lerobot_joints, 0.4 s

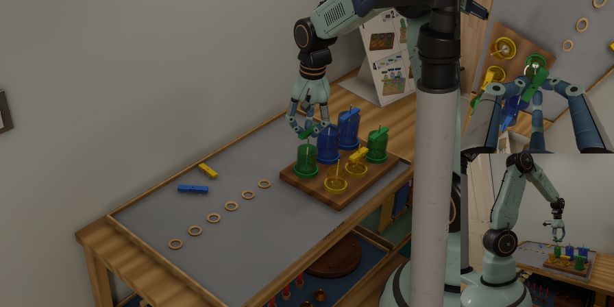R joints 15 9 113 3 49 -17, 394 -106 164, 0 0 -100, 100 0 0, 17, tips 0 -21 147, 13 8 145, -12 7 146. Torso joints 246. Base. Camera -315 882 948, 57 -58 -58, -72 -70 -1
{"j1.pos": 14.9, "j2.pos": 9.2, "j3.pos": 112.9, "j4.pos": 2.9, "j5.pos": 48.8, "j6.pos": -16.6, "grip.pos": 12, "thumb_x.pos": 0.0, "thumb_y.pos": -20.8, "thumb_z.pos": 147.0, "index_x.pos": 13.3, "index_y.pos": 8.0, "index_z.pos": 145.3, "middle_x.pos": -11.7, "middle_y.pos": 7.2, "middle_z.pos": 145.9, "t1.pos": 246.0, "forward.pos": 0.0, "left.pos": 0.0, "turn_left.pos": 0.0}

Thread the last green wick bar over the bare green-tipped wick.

{"j1.pos": 14.8, "j2.pos": 10.9, "j3.pos": 113.8, "j4.pos": 3.0, "j5.pos": 46.1, "j6.pos": -18.2, "grip.pos": 2, "thumb_x.pos": 0.0, "thumb_y.pos": -16.5, "thumb_z.pos": 144.9, "index_x.pos": 13.8, "index_y.pos": 5.6, "index_z.pos": 145.0, "middle_x.pos": -11.6, "middle_y.pos": 3.9, "middle_z.pos": 145.1, "t1.pos": 246.0, "forward.pos": -0.2, "left.pos": 0.2, "turn_left.pos": 0.0}
